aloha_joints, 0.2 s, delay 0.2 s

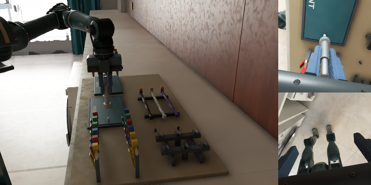R joints 112 39 -89 109 -69 98 -108, 395 -133 258, 0 0 -100, 0 -100 0, 110. L joints 61 107 -60 124 -82 87 150, 281 451 143, 0 0 -100, 75 66 0, 15. Torso joints 488. Base. Camera 878 -189 481, -54 75 -37, 82 58 -2
[1.064, 1.861, -1.052, 2.164, -1.439, 1.520, 2.624, 0.14, 1.960, 0.681, -1.558, 1.904, -1.198, 1.710, -1.888, 1.00, 0.488, 0.000, 0.000, 0.000]

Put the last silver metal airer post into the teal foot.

[1.034, 1.855, -1.096, 2.165, -1.477, 1.455, 2.627, 0.00, 1.960, 0.680, -1.558, 1.904, -1.198, 1.710, -1.888, 1.00, 0.488, 0.000, 0.000, 0.000]
